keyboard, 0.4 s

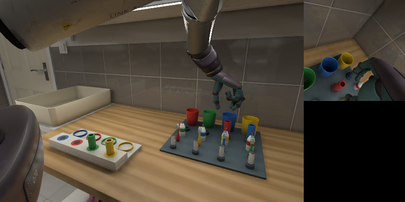R 264 209 599, -1 100 0, 100 1 -5, 37, tips 15 21 125, 24 73 126, 6 73 125, -10 40 66, -21 39 59. Base. Camera 351, -1 29 96, 100 3 0

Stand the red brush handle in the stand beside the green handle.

> d8 f26 w2
